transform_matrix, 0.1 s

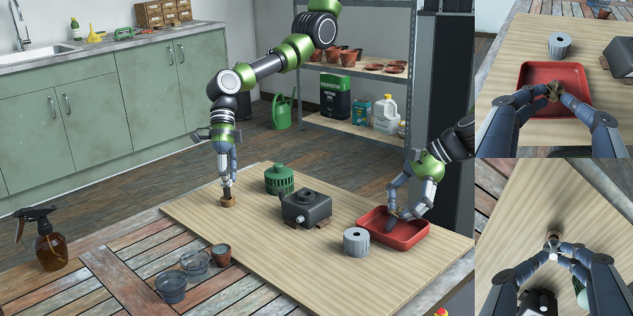R 686 -203 849, 0 0 -100, -76 -65 0, 14, tips 0 -16 145, 12 18 147, -12 12 147. L 505 184 816, 71 -7 -71, -9 -100 0, 19, tips 0 19 145, 12 -19 147, -12 -15 147. Camera 1341 673 1381, -57 -72 -40, -75 65 -10
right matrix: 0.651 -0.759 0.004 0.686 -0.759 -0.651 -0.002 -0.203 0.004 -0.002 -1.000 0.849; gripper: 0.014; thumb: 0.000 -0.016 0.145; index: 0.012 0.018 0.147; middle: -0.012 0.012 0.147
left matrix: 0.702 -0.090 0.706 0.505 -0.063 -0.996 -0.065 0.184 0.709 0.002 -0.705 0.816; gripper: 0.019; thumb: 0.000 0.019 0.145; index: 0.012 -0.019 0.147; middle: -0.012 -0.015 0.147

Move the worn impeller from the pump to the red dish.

right matrix: 0.700 -0.708 0.095 0.680 -0.712 -0.702 0.016 -0.190 0.055 -0.079 -0.995 0.882; gripper: 0.000; thumb: 0.000 -0.007 0.141; index: 0.012 0.008 0.144; middle: -0.012 0.004 0.143
left matrix: 0.702 -0.091 0.706 0.505 -0.063 -0.996 -0.065 0.184 0.709 0.002 -0.705 0.816; gripper: 0.072; thumb: 0.000 0.049 0.145; index: 0.012 -0.045 0.147; middle: -0.012 -0.045 0.147
